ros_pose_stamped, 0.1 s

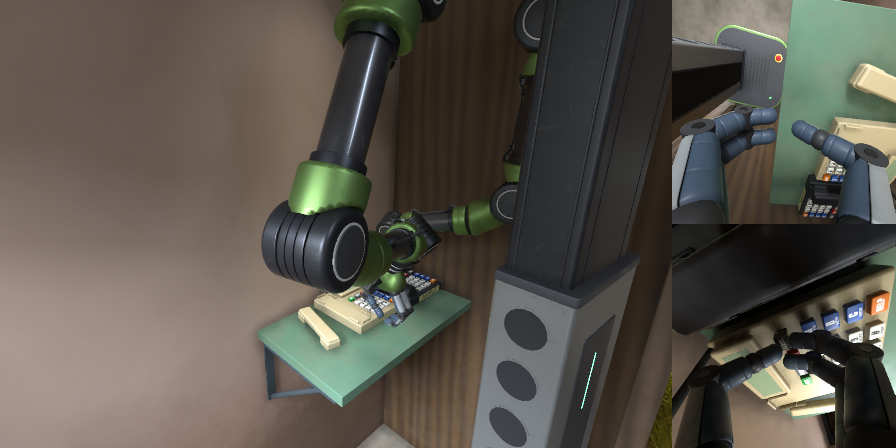R 459 -82 847, -2 17 -98, -98 17 5, 2, tips 0 -10 129, 12 13 131, -12 6 129. L 198 96 927, 0 0 -100, 99 15 0, 14, tips 0 16 130, 12 -15 131, -12 -14 130. Base. Camera -318 615 1392, 77 -56 -30, -59 -81 0
right_pose: {position: {x: 0.4587, y: -0.0816, z: 0.8467}, orientation: {x: -0.639, y: 0.764, z: 0.073, w: 0.049}}
right_gripper: {position: 0.0022}
right_thumb: {thumb_x: 0.0000, thumb_y: -0.0102, thumb_z: 0.1292}
right_index: {index_x: 0.0115, index_y: 0.0126, index_z: 0.1308}
right_middle: {middle_x: -0.0115, middle_y: 0.0055, middle_z: 0.1290}
left_pose: {position: {x: 0.1978, y: 0.0964, z: 0.9275}, orientation: {x: 0.651, y: 0.759, z: -0.003, w: 0.000}}
left_gripper: {position: 0.0139}
left_thumb: {thumb_x: 0.0000, thumb_y: 0.0163, thumb_z: 0.1300}
left_index: {index_x: 0.0115, index_y: -0.0148, index_z: 0.1309}
left_middle: {middle_x: -0.0115, middle_y: -0.0144, middle_z: 0.1302}
base: {forward: 0.0000, left: 0.0000, turn_left: 0.000}

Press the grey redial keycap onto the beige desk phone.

right_pose: {position: {x: 0.4586, y: -0.0809, z: 0.8439}, orientation: {x: -0.639, y: 0.764, z: 0.073, w: 0.048}}
right_gripper: {position: 0.0000}
right_thumb: {thumb_x: 0.0000, thumb_y: -0.0057, thumb_z: 0.1264}
right_index: {index_x: 0.0115, index_y: 0.0050, index_z: 0.1265}
right_middle: {middle_x: -0.0115, middle_y: 0.0053, middle_z: 0.1289}
left_pose: {position: {x: 0.1979, y: 0.0965, z: 0.9274}, orientation: {x: 0.651, y: 0.759, z: -0.003, w: 0.000}}
left_gripper: {position: 0.0146}
left_thumb: {thumb_x: 0.0000, thumb_y: 0.0165, thumb_z: 0.1307}
left_index: {index_x: 0.0115, index_y: -0.0147, index_z: 0.1309}
left_middle: {middle_x: -0.0115, middle_y: -0.0147, middle_z: 0.1304}
base: {forward: 0.0001, left: 0.0000, turn_left: 0.000}
